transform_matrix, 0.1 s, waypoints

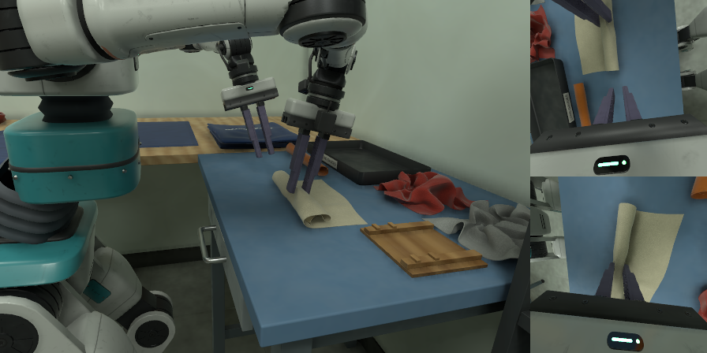R 437 -111 851, -22 1 -98, 97 -9 -22, 20. L 424 74 881, 22 -24 -94, -97 5 -24, 20. Base. Camera 163 -715 1087, 30 90 -31, 95 -31 3
right matrix: 0.092 0.971 -0.220 0.437 0.996 -0.092 0.011 -0.111 -0.010 -0.220 -0.976 0.851; gripper: 0.020
left matrix: -0.107 -0.969 0.224 0.424 -0.969 0.052 -0.240 0.074 0.221 -0.243 -0.945 0.881; gripper: 0.020
base: 0.000 0.000 0.000

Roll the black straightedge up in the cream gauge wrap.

right matrix: 0.077 0.921 -0.381 0.426 0.997 -0.073 0.025 -0.111 -0.005 -0.382 -0.924 0.852; gripper: 0.000
left matrix: -0.106 -0.970 0.219 0.424 -0.971 0.054 -0.234 0.073 0.215 -0.237 -0.947 0.881
